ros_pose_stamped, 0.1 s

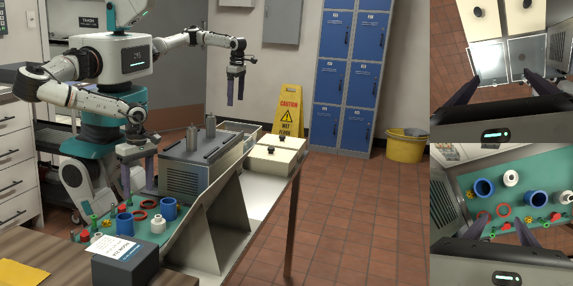R 357 -350 91, 0 1 -100, -38 -92 -1, 75. L 413 423 241, 0 0 -100, -2 -100 0, 128. Base. Camera 1041 -1440 687, -34 88 -32, 93 37 3
right_pose: {position: {x: 0.3568, y: -0.3497, z: 0.0913}, orientation: {x: -0.981, y: 0.194, z: -0.001, w: 0.006}}
right_gripper: {position: 0.0754}
left_pose: {position: {x: 0.4128, y: 0.4232, z: 0.2413}, orientation: {x: -1.000, y: 0.011, z: 0.001, w: 0.001}}
left_gripper: {position: 0.1280}
base: {forward: 0.0000, left: 0.0000, turn_left: 0.000}

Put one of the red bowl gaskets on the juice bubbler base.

right_pose: {position: {x: 0.3607, y: -0.3587, z: 0.0853}, orientation: {x: -0.980, y: 0.200, z: -0.001, w: 0.003}}
base: {forward: -0.0001, left: 0.0000, turn_left: 0.000}
